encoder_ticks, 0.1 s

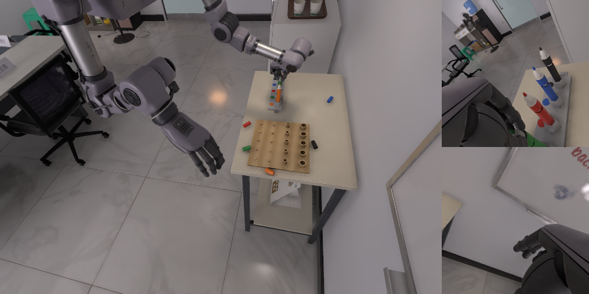R joints -11 4 136 2 -88 3, 380 -280 357, 0 0 -100, 100 0 0, 96, tips 15 -12 123, 26 105 124, 5 106 125, -16 106 122, -40 102 103. L joints 15 8 60 -12 -106 146, 363 424 137, -1 0 -100, 87 -49 -1, 6, tips 15 -36 125, 21 -57 126, 5 -57 125, -11 -40 65, -27 -38 59. Torso joints 668. Base. Camera 658 -564 849, -38 51 -77, 87 49 -10
1922,2089,3599,2073,1044,2077,96,15,-12,123,26,105,124,5,106,125,-16,106,122,-40,102,103,2219,2144,2726,1913,837,3710,6,15,-36,125,21,-57,126,5,-57,125,-11,-40,65,-27,-38,59,668,0,0,2048

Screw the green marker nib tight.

1921,2089,3599,2073,1044,2077,96,15,-12,123,26,105,124,5,106,125,-16,106,122,-40,102,103,2124,2116,2833,1764,953,3458,0,17,-52,120,20,-50,123,5,-51,122,-11,-40,62,-27,-38,56,668,0,0,2048
